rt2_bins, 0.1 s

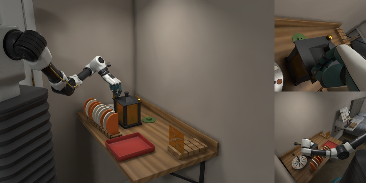R 560 -260 176, 0 -1 -100, 0 -100 1, 0, tips 28 46 120, 23 57 125, 6 59 125, -10 42 58, -22 42 53. Base. Camera -753 -986 666, 87 38 -30, 40 -92 -1

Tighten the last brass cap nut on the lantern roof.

0 128 128 129 128 128 160 192 128 125 128 128 129 128 128 129 128 128 128 128 128 128 128 128 128 128
